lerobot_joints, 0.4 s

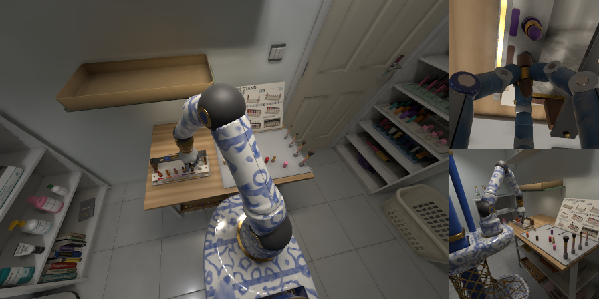R joints -25 33 7 111 -2 34 52, 440 232 87, 2 6 -100, 94 -35 0, 10, tips 0 -12 146, 12 7 146, -11 6 146. Torso joints 505. Base. Head -11 54. Camera 12 136 771, 58 -12 -80, -20 -98 0
{"j1.pos": -24.7, "j2.pos": 33.3, "j3.pos": 6.7, "j4.pos": 110.8, "j5.pos": -2.4, "j6.pos": 33.5, "j7.pos": 52.4, "grip.pos": 7, "thumb_x.pos": 0.0, "thumb_y.pos": -11.8, "thumb_z.pos": 146.1, "index_x.pos": 12.2, "index_y.pos": 7.2, "index_z.pos": 146.0, "middle_x.pos": -11.3, "middle_y.pos": 6.2, "middle_z.pos": 145.9, "t1.pos": 505.5, "forward.pos": 0.0, "left.pos": 0.0, "turn_left.pos": 0.0, "pan.pos": -11.4, "tilt.pos": 53.5}

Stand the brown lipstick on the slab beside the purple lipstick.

{"j1.pos": -23.8, "j2.pos": 34.1, "j3.pos": 7.2, "j4.pos": 111.5, "j5.pos": -1.9, "j6.pos": 31.5, "j7.pos": 51.4, "grip.pos": 0, "thumb_x.pos": 0.0, "thumb_y.pos": -3.5, "thumb_z.pos": 142.1, "index_x.pos": 0.2, "index_y.pos": 0.6, "index_z.pos": 139.5, "middle_x.pos": 0.0, "middle_y.pos": -0.7, "middle_z.pos": 139.7, "t1.pos": 505.5, "forward.pos": 0.0, "left.pos": 0.1, "turn_left.pos": 0.0, "pan.pos": -11.3, "tilt.pos": 53.5}
